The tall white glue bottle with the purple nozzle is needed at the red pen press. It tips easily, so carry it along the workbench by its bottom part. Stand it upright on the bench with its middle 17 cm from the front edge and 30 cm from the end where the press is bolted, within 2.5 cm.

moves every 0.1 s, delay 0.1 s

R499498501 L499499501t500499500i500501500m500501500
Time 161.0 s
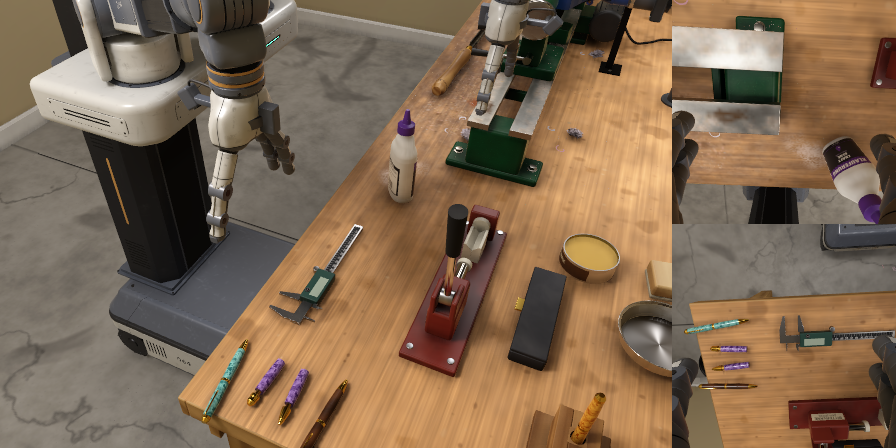C542 R472611389500600501544499590126t500425646i512574647m488574647e461556410 L567615470500600500456500410126t500575645i512426647m488426647e548560486

L496499503499502499500t500491500i500509500m500509500
L491499505497505498500t500488500i500512500m500512500
L484499508495510497500t500489500i500511500m500511500
L477500511493514496500t500492500i500511500m500511500
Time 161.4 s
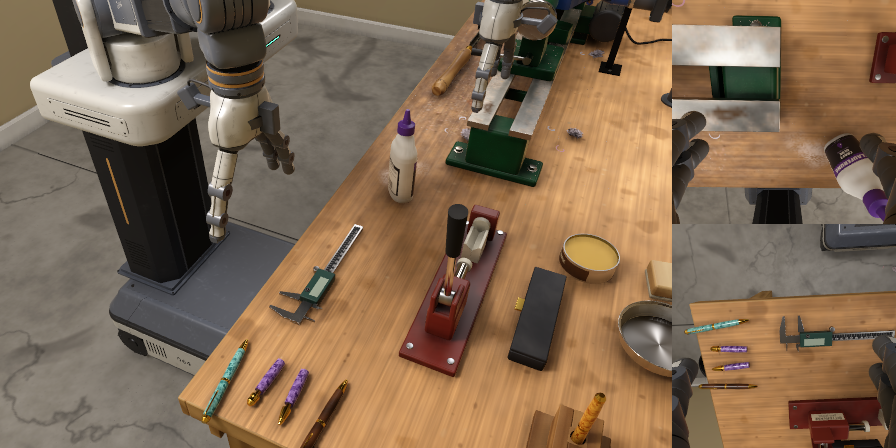C542 R472610389500600501544499590126t500425646i512574647m488574647e461556410 L565616471502600497452498412112t500565646i512436647m488436647e546560488

R500499501 L474501513491516495500t500493500i500511500m500511500
L473502513491517495500t500494500i500511500m500511500
L474504512491517495500t500494500i500511500m500511500
L474506510492517495500t500494500i500504500m500504500
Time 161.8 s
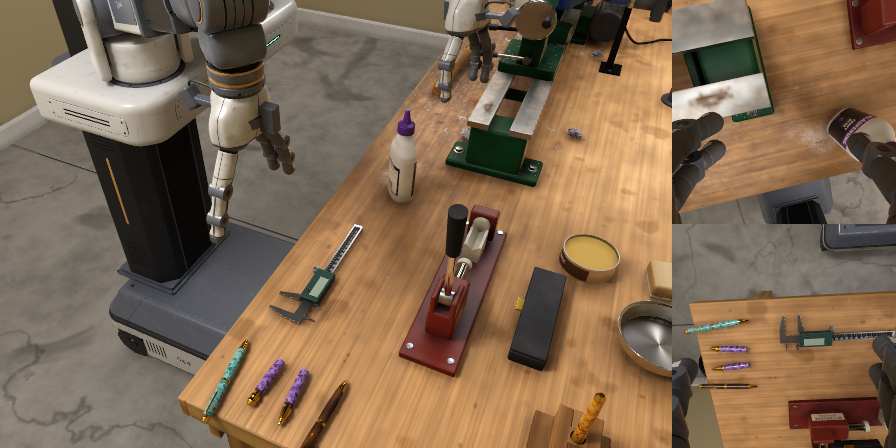C542 R473611389500600501544499590126t500425646i512574647m488574647e461556410 L554617475507598484432493427091t500557646i512449647m488449647e533562500

L474508510492517495500t500493500i500504500m500504500
L474509509491517495500t500492500i500504500m500504500
L475511508491516495500t500501500i500503500m500503500
L476514506491516495500t500491499i500510499m500510499
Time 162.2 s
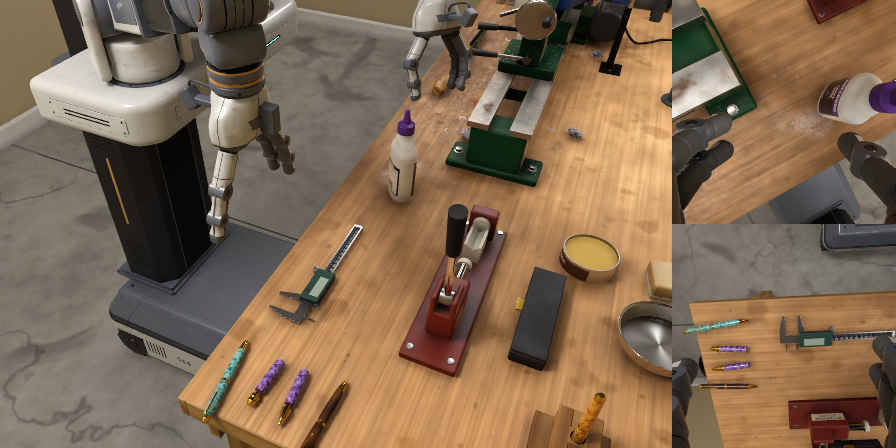C542 R473611389500600501544499590126t500425646i512574647m488574647e461556410 L544621479509595470416491447078t500549646i512454647m488454647e521568512

L478516505492517495500t500497500i500501500m500501500
L480518504492517495500
L483520502491517495500t500500499
L485522501491516495500t500499500
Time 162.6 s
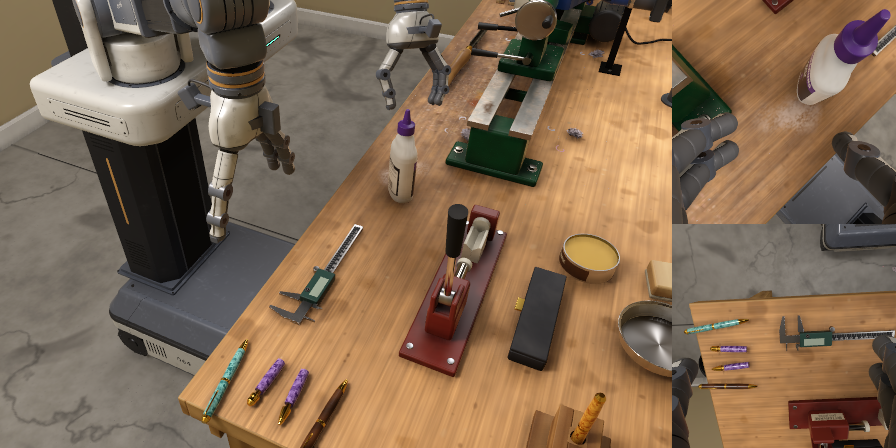C542 R473611389500600501544499590126t500425646i512574647m488574647e461556410 L535628480507590457405493470072t500546646i512457647m488457647e512576522

L488524499491516495500
L491525497492517495500
L495522497493515496500
L498517497494511497500
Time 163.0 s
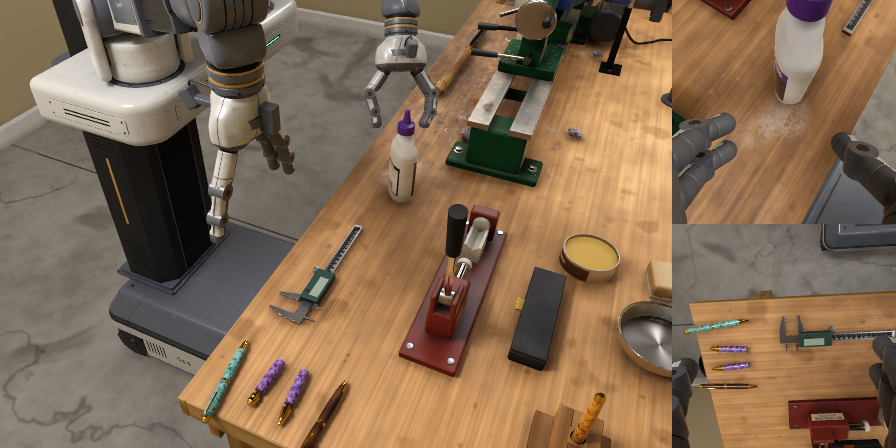C542 R473610389500600501544499590126t500425646i512574647m488574647e461556410 L530639478501584445400497495072t500545646i512456647m488456647e510587528

L499510498496507498500
Lt500501500
hold
hold
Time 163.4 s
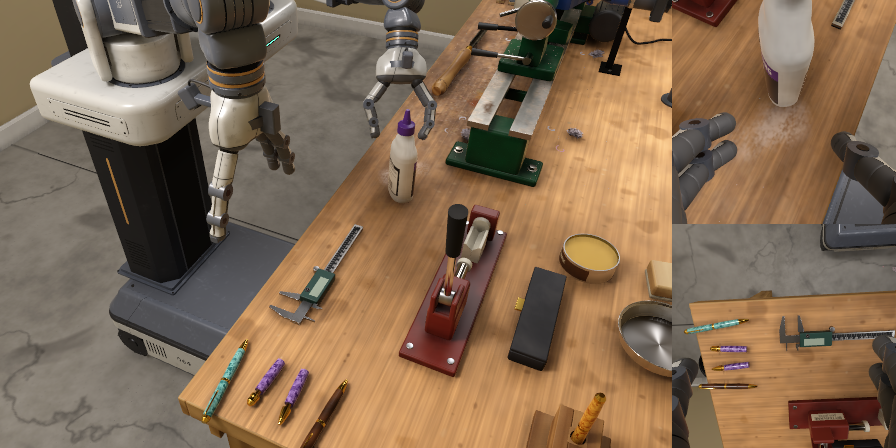C542 R473611389500600501544499590126t500425646i512574647m488574647e461556410 L530643478498581441400500503072t500545646i512456647m488456647e511593529

hold
hold
L499498501
hold
L499498501
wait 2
L499499501499500500500i500501500m500501500
L500501499497500500500t500496500i500505500m500505500
L500504496493500500500
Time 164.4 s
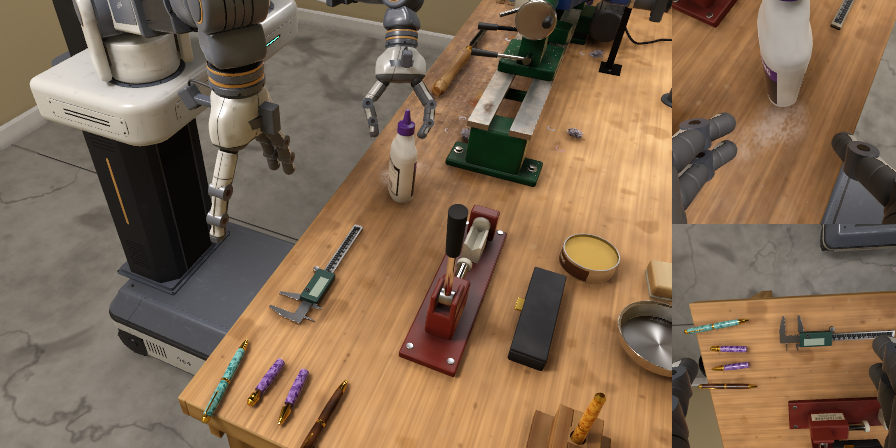C542 R473611389500600501544499590126t500425646i512574647m488574647e461556410 L530642478498581441400500503072t500545646i512456647m488456647e511593529

L500507492489500500500t500496500
L500509489486500500500t500495499i500504499m500504499
L501510488484500500500t500499500i500501500m500501500
L500509487483500500500
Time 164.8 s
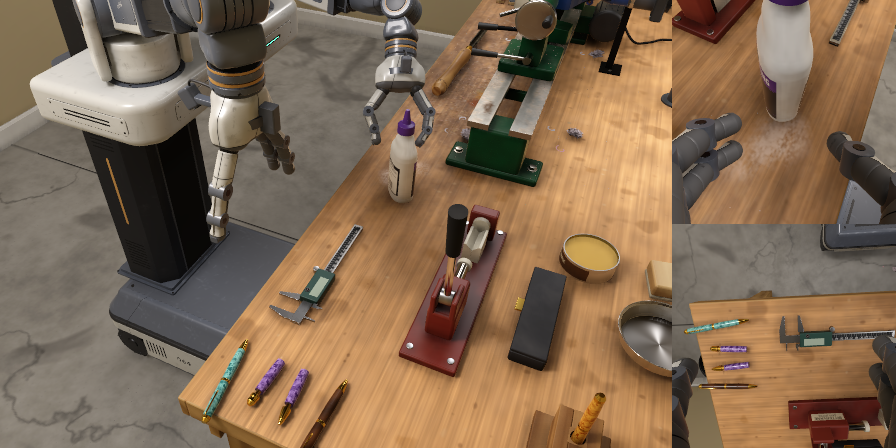C542 R473610389500600501544499590126t500425646i512574647m488574647e461556410 L530645474497571430400500503063t500541646i512461647m488461647e511599532

L499509487484500500500t500501500i500499500m500499500
L500509487485500500500
L500509484490500500500
L500510481495500500500
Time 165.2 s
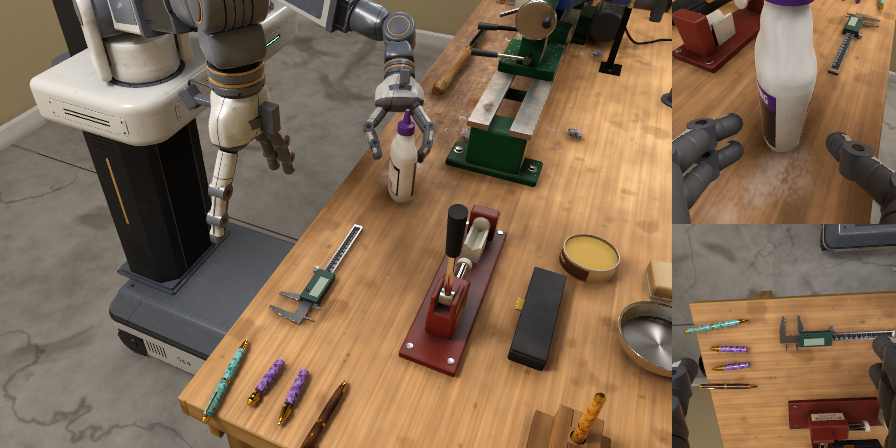C542 R473610389500600501544499590126t500425646i512574647m488574647e461556410 L530649468497553416400500504062t500541645i512461647m488461647e511611533

L499509481
L498508484
L499506488
L499503492
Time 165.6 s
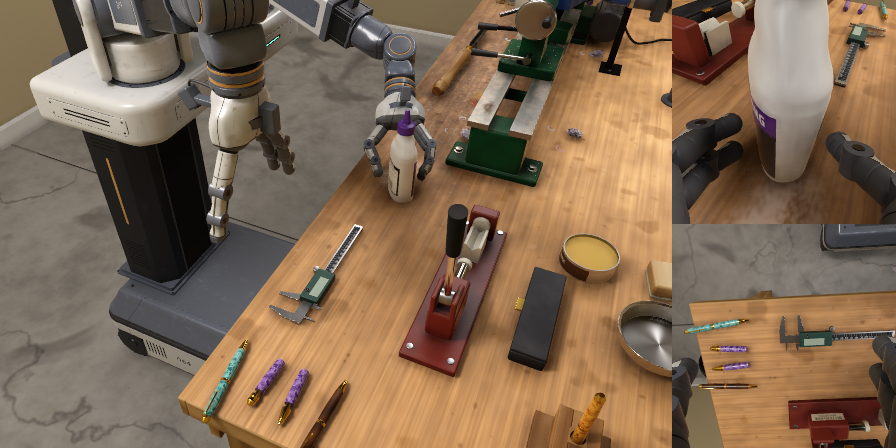C542 R473611389500600501544499590126t500425646i512574647m488574647e461556410 L530653460497550413400500504063t500541645i512461646m488461646e512616528

L499501496
hold
hold
L500498501
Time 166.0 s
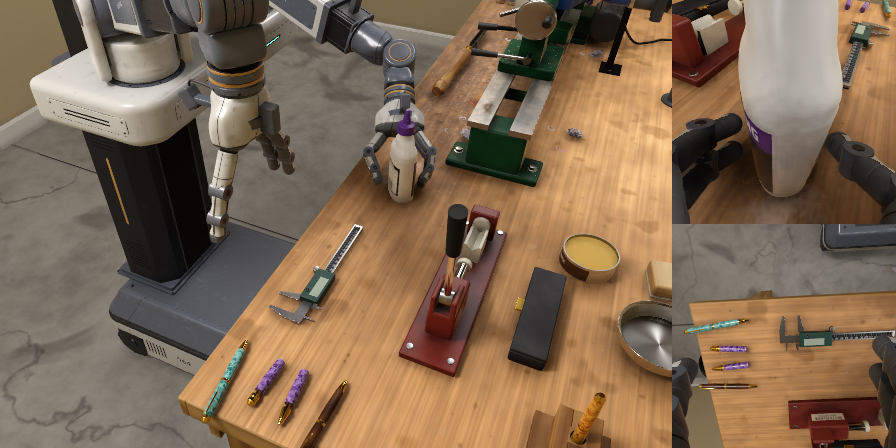C542 R473611389500600501544499590126t500425646i512574647m488574647e461556410 L529655457497550413400500504063t500541645i512461646m488461646e512617526

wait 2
Lt500495500i500505500m500505500
hold
Lt500495500i500505500m500505500
Lt500495500i500505500m500505500
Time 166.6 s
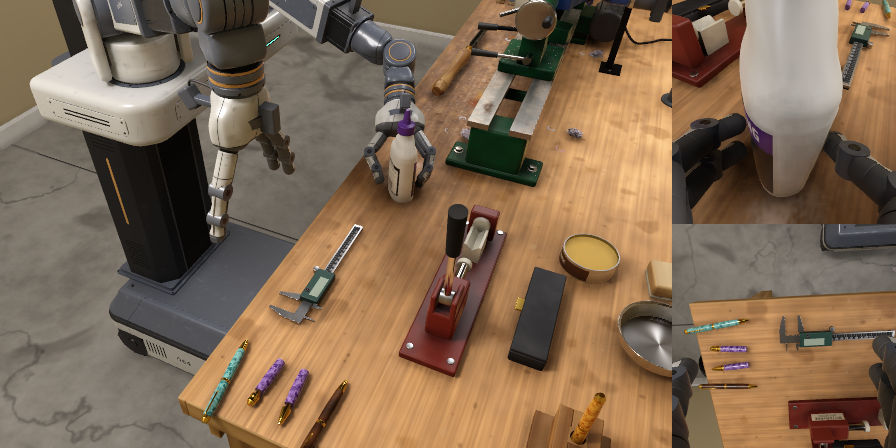C542 R473611389500600501544499590126t500425646i512574647m488574647e461556410 L530655457497550413400500504055t500537645i512465646m488465646e512617526

Lt500495500i500505500m500505500
Lt500495500i500505500m500505500
Lt500495500i500505500m500505500
Lt500495500i500505500m500505500
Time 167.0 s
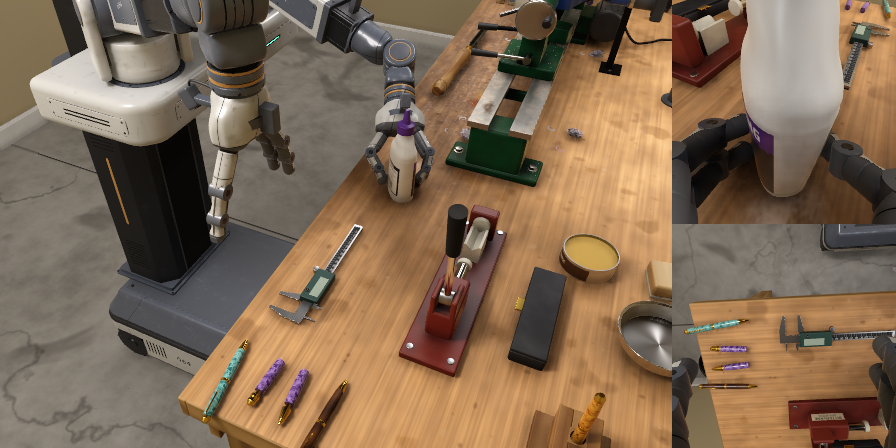C542 R473611389500600501544499590126t500425646i512574647m488574647e461556410 L530655457497550413400500504045t500531645i512469647m488470647e512617526

Lt500495500i500499500m500505500
Lt500499500m500505500
Lt500497499i500503499m500502499
Lt500493498i500507499m500505499
Lt500488497i500510498m500507498
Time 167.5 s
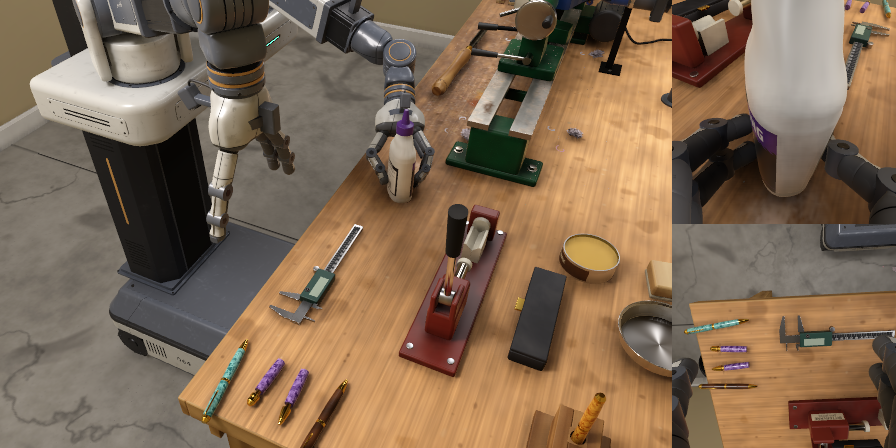C542 R473611389500600501544499590126t500425646i512574647m488574647e461556410 L530655457497550413400500504040t500529646i512471646m488473647e512617526

Lm500508498
L500497501t500489497m500509498
L500493500i500509498
L499487499
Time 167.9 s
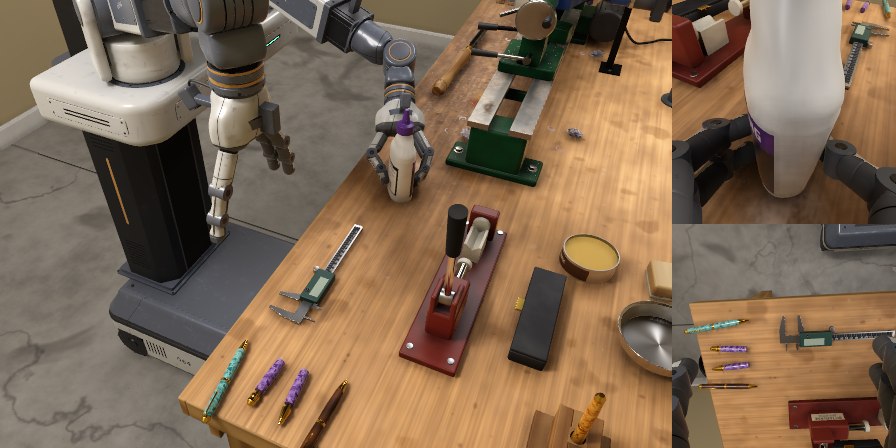C542 R473611389500600501544499590126t500425646i512574647m488574647e461556410 L530654457497550413400500504037t500527645i512472646m488473647e512617526

L498483497
L498483495
L498486494
L498491496
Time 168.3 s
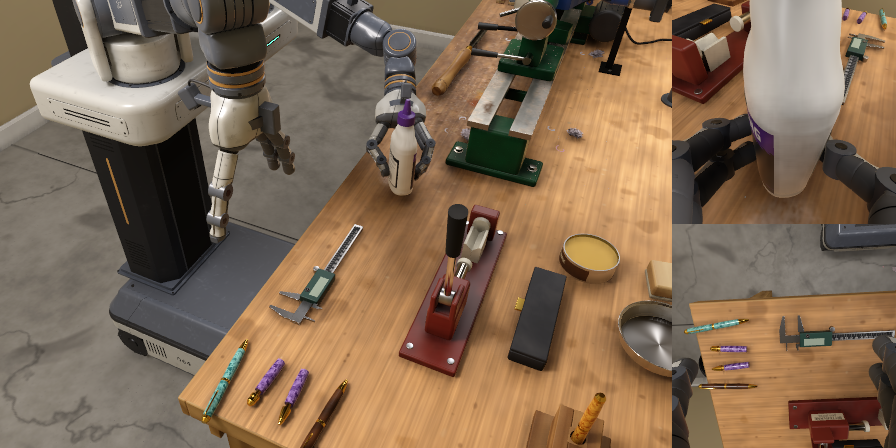C542 R473611389500600501544499590126t500425646i512574647m488574647e461556410 L529648455497550413400500504037t500527645i512472646m488474647e512613525

L499495498
hold
L500498501
hold
hold
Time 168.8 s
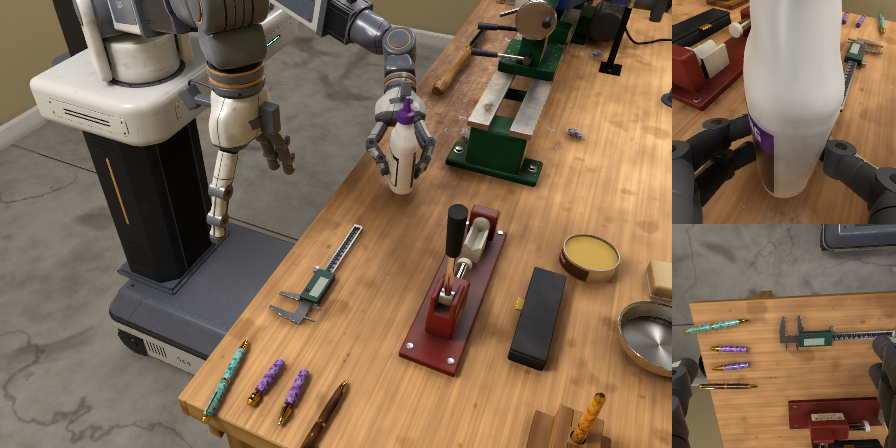C542 R473611389500600501544499590126t500425646i512574647m488574647e461556410 L529647454497550413400500504037t500527645i512472646m488474647e512611523

L498498492
L495497480
L493496467
L491497459
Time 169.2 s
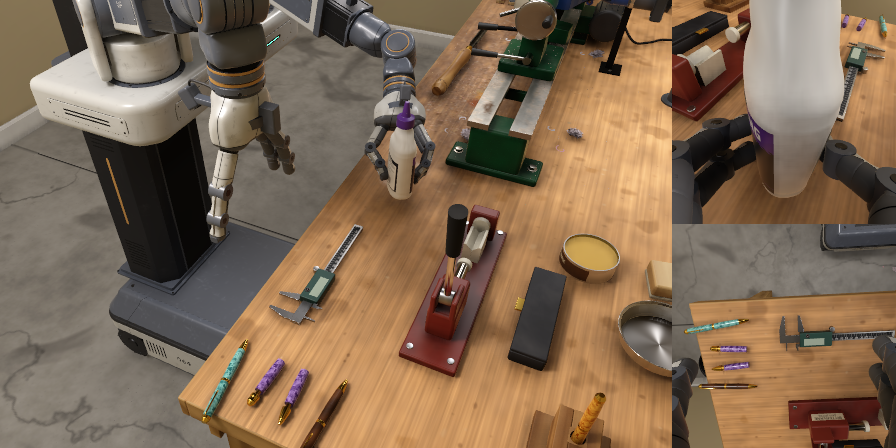C542 R473611389500600501544499590126t500425646i512574647m488574647e461556410 L528647449497550413400500504037t500527645i512472646m488474647e511611520

L490498455
L490498455
L490498455
L490500455
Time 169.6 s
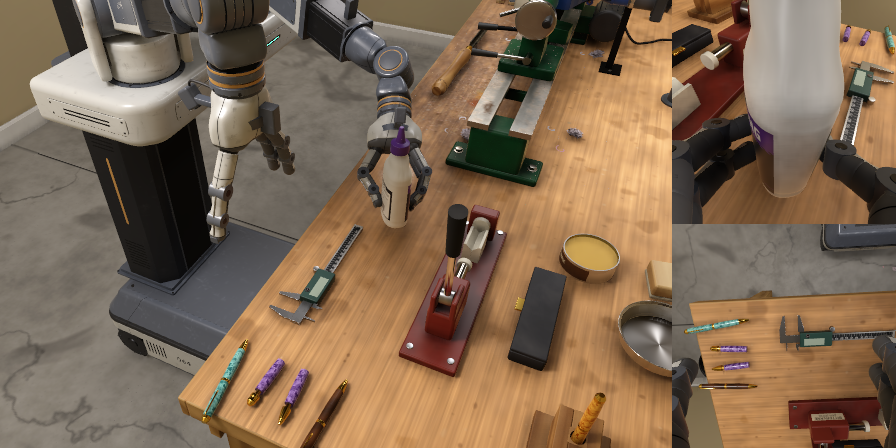C542 R473611389500600501544499590126t500425646i512574647m488574647e461556410 L524647429497550413400500504037t500527645i512472646m488474647e510611504

L490503456
L491505457
L492508463
L493510471
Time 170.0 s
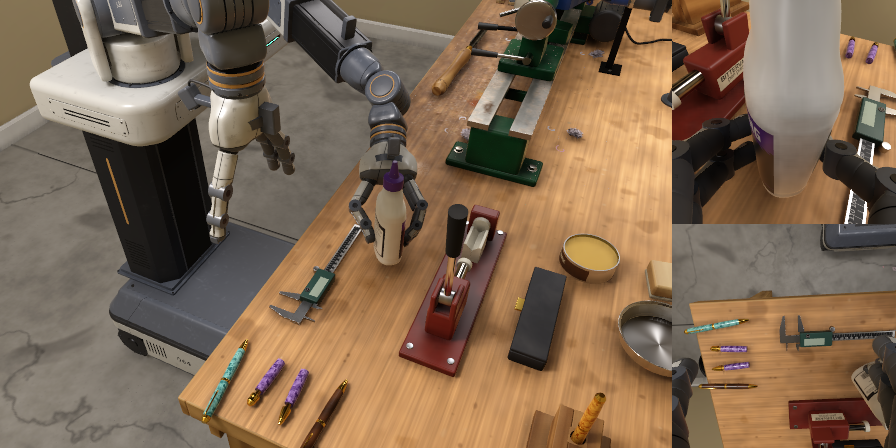C542 R473611389500600501544499590126t500425646i512574647m488574647e461556410 L520649410497550413400500504037t500527645i512472646m488474647e508613486

L496510482
L497510490
L499507497
L499504500
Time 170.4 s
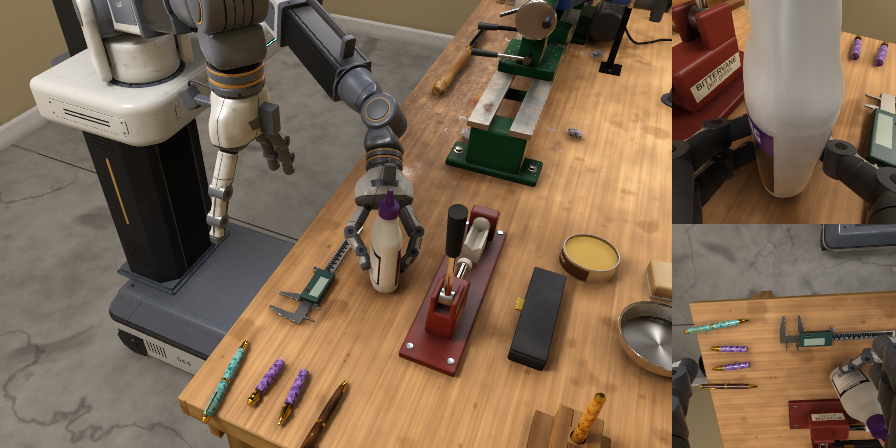C542 R473611389500600501544499590126t500425646i512574647m488574647e461556410 L518654402497550413400500504037t500527645i512472646m488474647e507618477

hold
hold
hold
L500498501
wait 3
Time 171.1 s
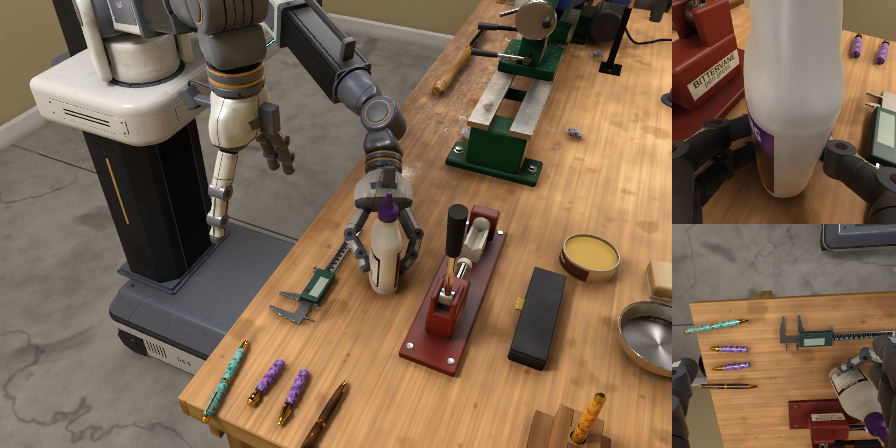C542 R473611389500600501544499590126t500425646i512574647m488574647e461556410 L518654402497550413400500504038t500528645i512472646m488473647e507619477

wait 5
Lt500495499i500504499m500504499
Lt500501500i500499500m500499500
Lt500502500i500498500m500498500
Lt500503500i500497500m500497500
Lt500503500i500496500m500496500
Lt500508500i500492500m500491500
Lt500511500i500491500m500489500
hold
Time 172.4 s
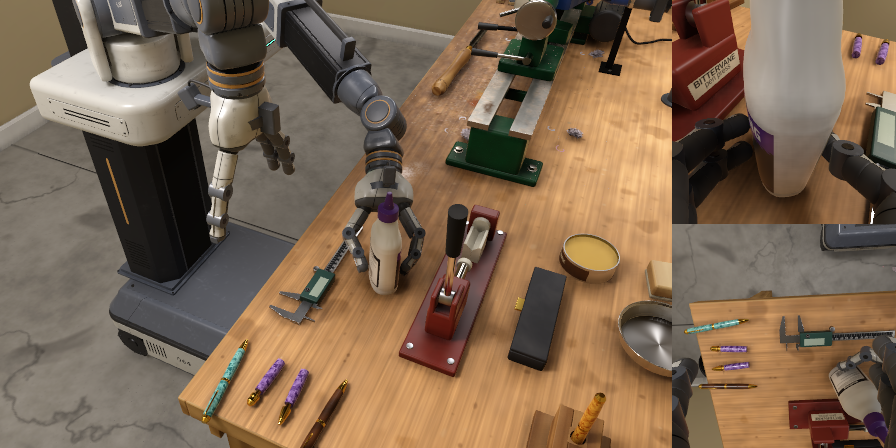C542 R473611389500600501544499590126t500425646i512574647m488574647e461556410 L518654402497550413400500504051t500534645i512466646m488466647e507619477

hold
Li500498500
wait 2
L499497505
L500495511
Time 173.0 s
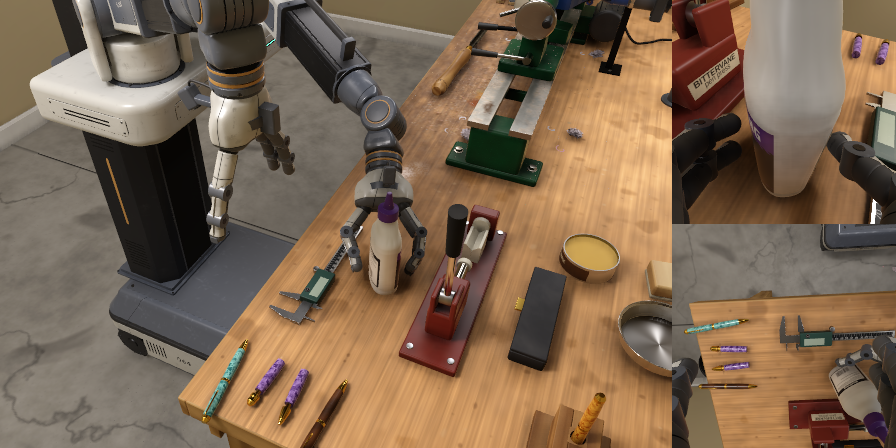C542 R473611389500600501544499590126t500425646i512574647m488574647e461556410 L518654402497550413400500504064t500541645i512460646m488460647e507619477

L500491520
L500485527
L501479535
L501473541
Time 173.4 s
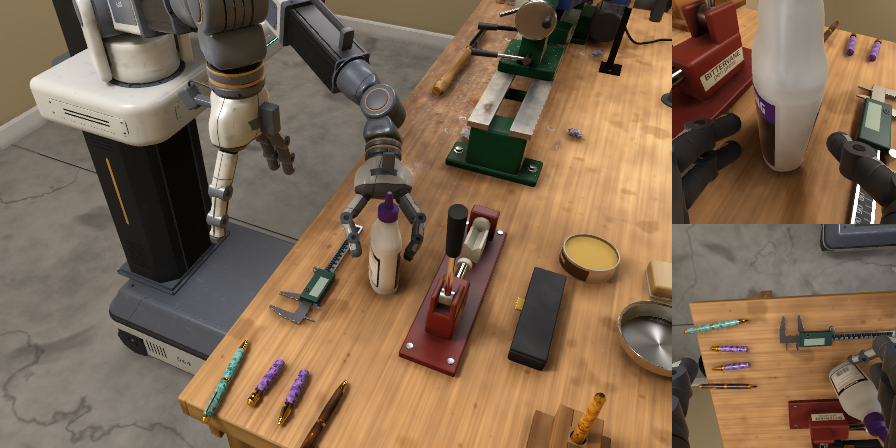C542 R473611389500600501544499590126t500425646i512574647m488574647e461556410 L518651410497550413400500504064t500541645i512460646m488460647e507616484

L501469544
L500467543
L500470536
L500476528
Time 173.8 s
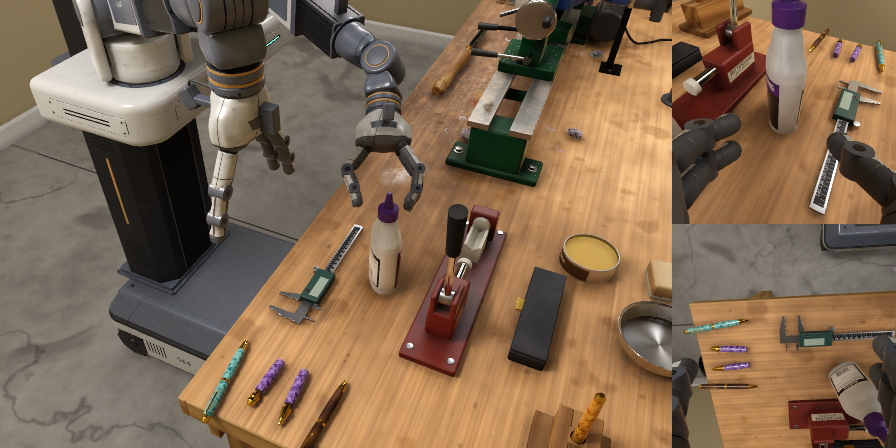C542 R473611389500600501544499590126t500425646i512574647m488574647e461556410 L519639427497550413400500504064t500541645i512460646m488460647e505605500

L500484517
hold
hold
hold
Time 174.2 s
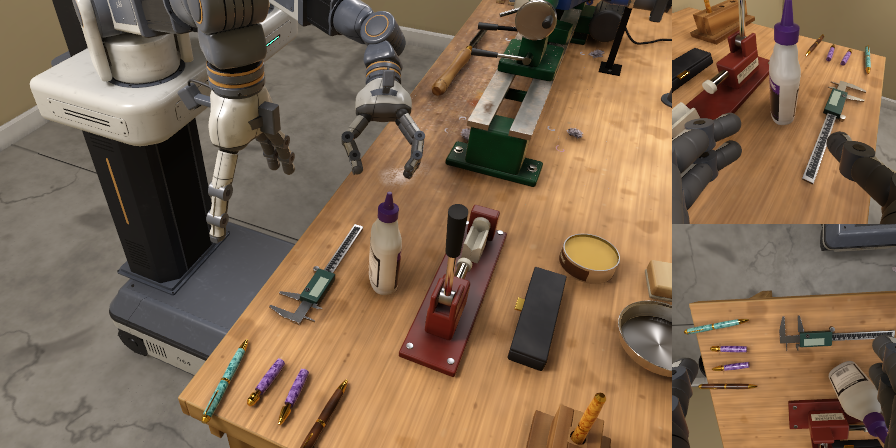C542 R473611389500600501544499590126t500425646i512574647m488574647e461556410 L519632435497550413400500504064t500541645i512460646m488460647e505600508

hold
hold
hold
hold
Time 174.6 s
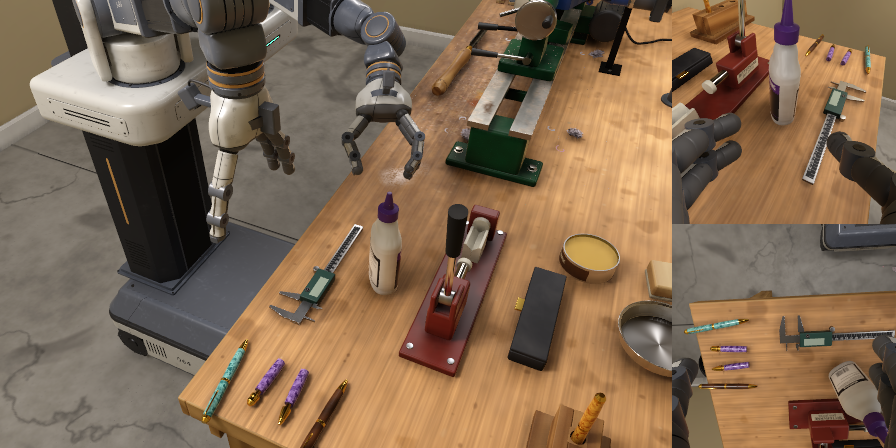C542 R473611389500600501544499590126t500425646i512574647m488574647e461556410 L519633435497550413400500504064t500541645i512460646m488460647e505600507

hold
hold
hold
hold
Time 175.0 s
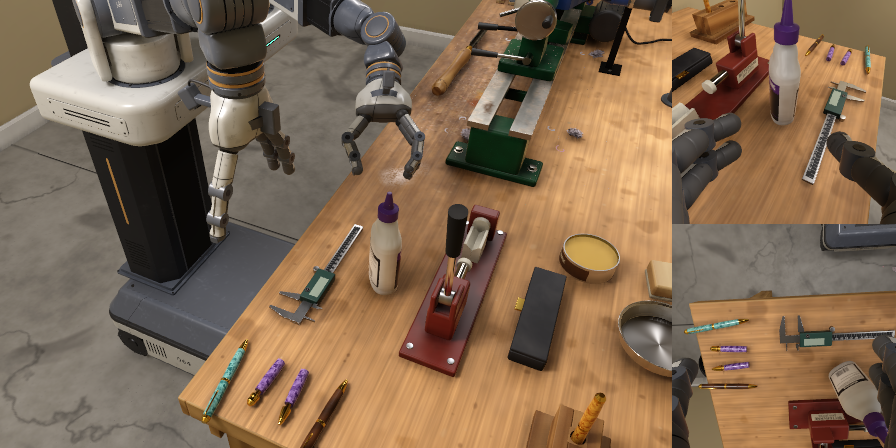C542 R473611389500600501544499590126t500425646i512574647m488574647e461556410 L519633435497550413400500504064t500541645i512460646m488460647e505600507

done
